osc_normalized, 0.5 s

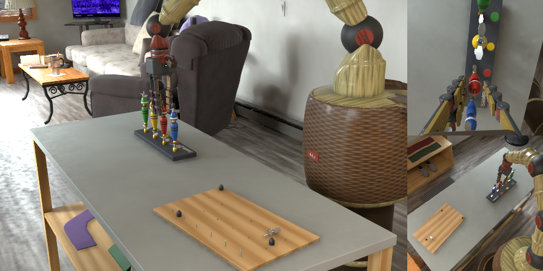R 595 -341 154, 0 1 -100, -97 -24 0, 35. Base. Camera 1149 1339 628, -37 -88 -31, -92 39 -3

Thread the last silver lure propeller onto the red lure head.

[0.003, 0.009, 0.255, -0.010, -0.001, 0.014, 0.63, 0.000, 0.000, 0.000]
